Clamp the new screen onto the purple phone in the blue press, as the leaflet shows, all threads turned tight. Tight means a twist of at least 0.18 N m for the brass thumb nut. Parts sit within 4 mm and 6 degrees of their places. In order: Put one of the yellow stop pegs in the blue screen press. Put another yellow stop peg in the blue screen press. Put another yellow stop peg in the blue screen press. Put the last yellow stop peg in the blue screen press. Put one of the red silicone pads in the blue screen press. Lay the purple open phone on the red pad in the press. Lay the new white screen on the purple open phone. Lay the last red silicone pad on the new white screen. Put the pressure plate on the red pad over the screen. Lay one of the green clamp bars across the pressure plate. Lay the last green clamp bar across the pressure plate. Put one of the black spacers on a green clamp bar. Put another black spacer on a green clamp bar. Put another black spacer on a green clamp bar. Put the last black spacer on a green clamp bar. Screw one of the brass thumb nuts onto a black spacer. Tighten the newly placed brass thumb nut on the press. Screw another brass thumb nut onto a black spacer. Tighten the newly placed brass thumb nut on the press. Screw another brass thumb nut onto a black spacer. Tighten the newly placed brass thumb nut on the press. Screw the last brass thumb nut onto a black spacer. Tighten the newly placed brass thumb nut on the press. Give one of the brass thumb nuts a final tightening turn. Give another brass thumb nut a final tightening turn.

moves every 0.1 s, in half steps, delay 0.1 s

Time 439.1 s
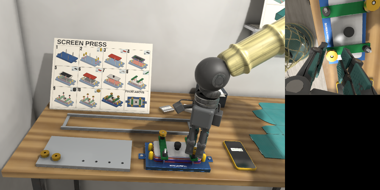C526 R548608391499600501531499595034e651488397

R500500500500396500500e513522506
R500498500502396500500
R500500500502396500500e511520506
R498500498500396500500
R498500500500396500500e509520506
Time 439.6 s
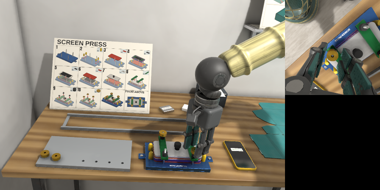C526 R548608391499600501438498579034e654493399

R500500500500394500500
R500500498500394500500e511516504
R498500498500396500500
R498500500500396500500e507518505
R500498500500396500500
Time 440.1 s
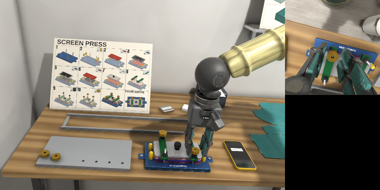C526 R548608391499600500400499493034e656497400

R500500500502396500500e510516504
R500500500502396500500
R500500500500396500500e506514503
R498498500500396500481
R498500498500428500500
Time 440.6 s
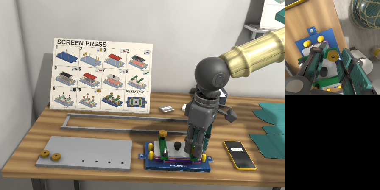C526 R548608391499600500449500414034e657501401

R500500498500472500500
R500500500500526500500e502504500
R500500500500574500500
R500500500500600500500e498490498
R500500500500606500490
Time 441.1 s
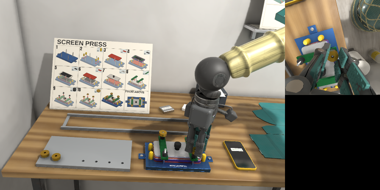C526 R548608391499600501439500421021e657501401

R500500500500606500500e494488497
R500500500498606500500
R500500500498606500500e494488497
R500500500500606500500e494488497
R500500500500606500500
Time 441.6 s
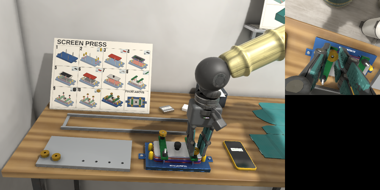C526 R548608391499600501400498508021e656497400

R500500500500604500500e490484496
R500500500500604498500e492490499
R500500500498606498500
R500500500498606500500e489480494
R500500500500606500500e489480494
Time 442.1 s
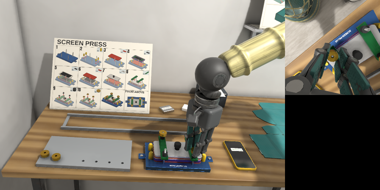C526 R548608391499600501450499587021e654494399

R500498500500606498500
R500498500500606500500e487480494
R500498500500606500500
R500498500500604500500e465446482
R500498500498604500500
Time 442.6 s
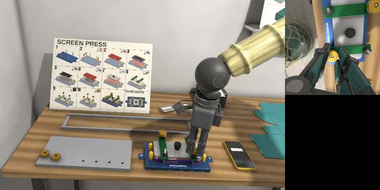C526 R548608391499600501545499589021e651488397

R500498500498606498500
R500498500500606498500e472464485
R500498500500606500500
R500498500500606500500e474468484
R500498500500606498500e472466483
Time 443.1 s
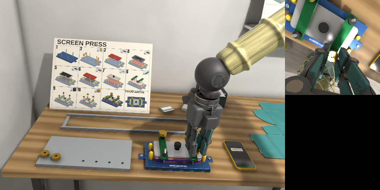C526 R548608391499600501599501512021e642476393

R500498500500608498500
R500498500500610498500e461458479
R500498500500612498500
R500498500500610500500e456456472
R500498500500610500500
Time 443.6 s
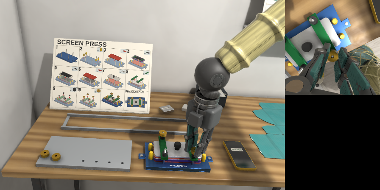C526 R548608391499600501563501422021e633466387

R500498500500578498500e463468478
R500498500500534498500
R500498500500508500500
hold
R500498500500500500512
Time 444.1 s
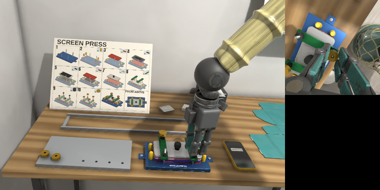C526 R548608391499600501522501402021e626459383

R500498500500498500500e496496497
R500498500500494500500e487490492
R500500500500468500500e489492494
R500500500500434500500
R500500500500412500500e538532525
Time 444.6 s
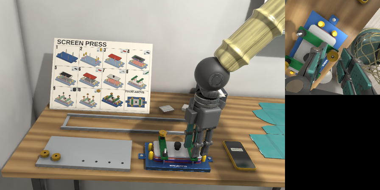C526 R548608391499600501538501407033e624458382

R502500500500400500500e550544531
R500500500500392500500e548546528
R498500498500390500500e542544525
R498500498500392500500e539542523
R500500500500390500500e535540522
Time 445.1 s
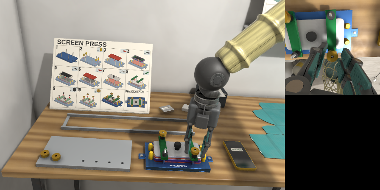C526 R548608391500600501598501478033e636468389

R500500500502390500500e531538519
R498500500502394500500
R498500498500396500500e524532514
R498500498500396500500
R500500500500396500500e524532512
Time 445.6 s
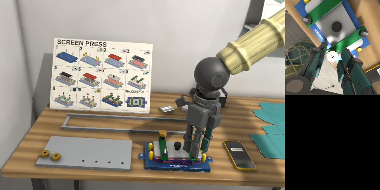C526 R548608391499600501572500570033e644478394

R500500500500394500500
R500500500500394500500e521528510
R500500500500396500500
R500500498500396500500e517524509
R498500498502396500500
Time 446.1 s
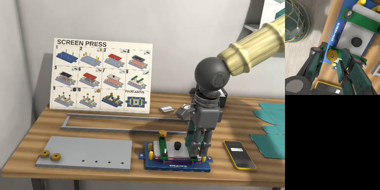C526 R548608391499600501482499598033e649485396

R498500500502396500500e515524509
R498498500500394500500
R500500500500396500500e515522507
R500500500500396500500
R500500498500396500500e511520506
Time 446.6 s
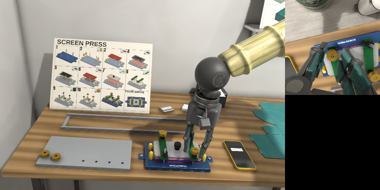C526 R548608391499600501409499541033e653491398

R498500498500396500500
R500500500500394500500e511522506
R500498500500396500500
R500500500500396500500e510516504
R498500500500394500500
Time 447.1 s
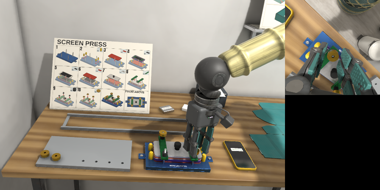C526 R548608391499600500415500447033e655496400

R498500500500396500500e507518505
R500498500500412500481
R500500498500448500500
R500500498500496500500
R500500500500552500500e500496498
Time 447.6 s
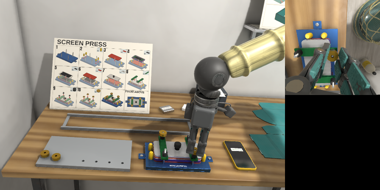C526 R548608391500600500470500405022e656499400

R500500500500592500500
R500500500500604500500e494488497
R500500500500606500490
R500500500500606500500e493484495
R500500500500606500500
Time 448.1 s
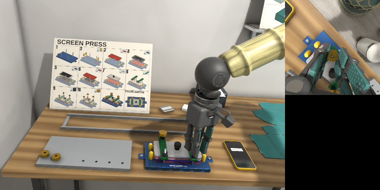C526 R548608391499600500409499459022e655496400

R500500500500606500500e491482494
R500500500500606500500e490486496
R500500500500604500500
R500500500498606500500e489480494
R500500500498606498500e489484496
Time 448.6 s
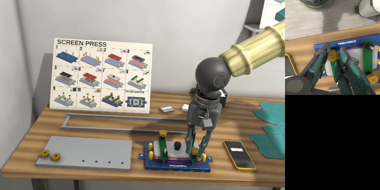C526 R548608391498600501415498553021e653491398

R500500500500606498500e472458487
R500500500500606500500e459438479
R500500500500606498500
R500500500500606498500e470460485
R500500500500606500500
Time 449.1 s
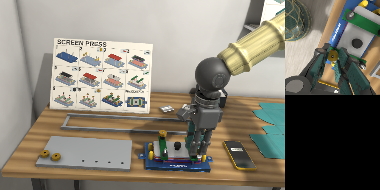C526 R548608391499600501497499600021e646480395

R500500500500606500500e476470486
R500498500498604500500
R500498500498606500500e470466483
R500498500500608498500e467462482
R500498500500610498500
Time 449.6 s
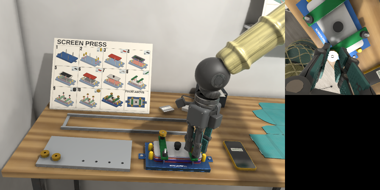C526 R548608391499600501582500557021e639472390

R500498500500610500500e458458475
R500498500500612500500
R500498500500612498500e448454469
R500498500498610498500
R500498500500610498500e437452463
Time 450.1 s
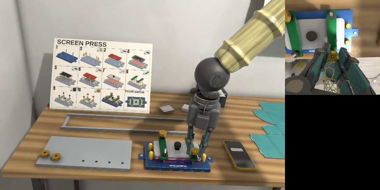C526 R548608391499600501591501460021e627460384

R500498500500612498500
R500498500500610498500e425454453
R500498500500590498500
R502498500500546498500
hold
